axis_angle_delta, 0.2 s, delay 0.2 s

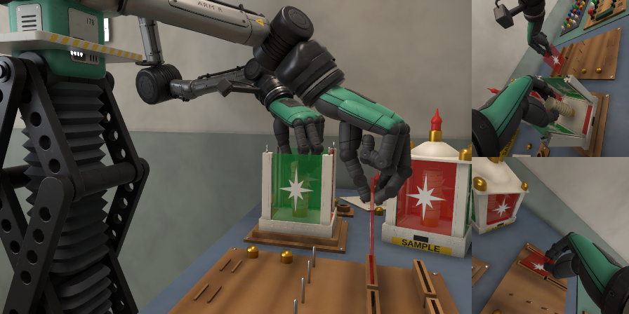R 541 -110 925, 6 -1 -100, 100 0 6, 0, tips 15 38 124, 23 52 125, 6 52 125, -10 42 56, -22 42 51. L 419 81 922, 17 -5 -98, -70 70 -16, 24, tips 15 -26 124, 24 -66 125, 6 -66 125, -10 -43 56, -22 -41 51. Base. Camera 523 -604 1028, -31 94 -13, 95 31 0

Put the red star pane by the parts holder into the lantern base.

right position: 0.0 0.0 6.7; rotation: -0.59 0.75 -0.30 0.1; thumb: 0.2 1.5 -0.5; index: -0.2 -0.8 -0.3; middle: -0.1 -0.8 -0.4; ring: 0.0 -0.1 0.1; little: 0.0 0.0 0.0
left position: 0.0 0.0 0.7; rotation: 0.84 0.50 0.18 0.1; gripper: 3.3; thumb: 0.0 0.5 0.0; index: 0.0 -0.6 0.0; middle: 0.0 -0.6 0.0; ring: 0.0 0.0 0.1; little: 0.1 0.1 0.1
base: 0.0 0.0 0.0
